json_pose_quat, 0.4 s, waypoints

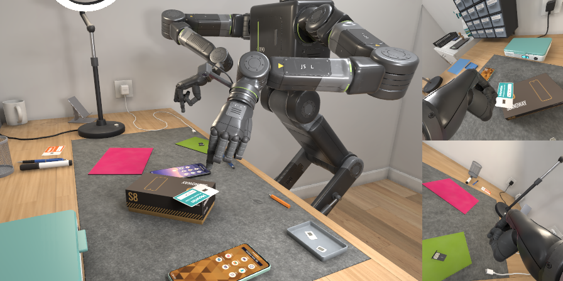R 395 -46 112, 20 1 -98, 93 -30 19, 0, tips 21 44 80, 18 48 125, 6 44 74, -10 40 66, -22 39 60. L 515 463 117, 27 -11 -96, -57 -82 -7, 0, tips 21 -44 81, 17 -48 124, 6 -43 75, -10 -40 67, -22 -39 60. Camera 765 1015 377, -39 -86 -32, -91 41 1
{"right": {"position": [0.395, -0.046, 0.112], "rotation": [0.058, 0.802, 0.589, 0.083], "gripper": 0.000, "thumb": [0.021, 0.044, 0.080], "index": [0.018, 0.048, 0.125], "middle": [0.006, 0.044, 0.074], "ring": [-0.010, 0.040, 0.066], "little": [-0.022, 0.039, 0.060]}, "left": {"position": [0.515, 0.463, 0.117], "rotation": [0.011, 0.942, -0.302, 0.145], "gripper": 0.000, "thumb": [0.021, -0.044, 0.081], "index": [0.017, -0.048, 0.124], "middle": [0.006, -0.043, 0.075], "ring": [-0.010, -0.040, 0.067], "little": [-0.022, -0.039, 0.060]}}

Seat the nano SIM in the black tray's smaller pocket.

{"right": {"index": [0.017, 0.048, 0.124], "middle": [0.006, 0.044, 0.075], "ring": [-0.010, 0.040, 0.067], "little": [-0.022, 0.038, 0.061]}, "left": {"position": [0.526, 0.459, 0.114], "rotation": [-0.116, 0.904, -0.389, 0.133], "thumb": [0.022, -0.044, 0.080], "index": [0.017, -0.048, 0.125], "middle": [0.006, -0.043, 0.074]}}
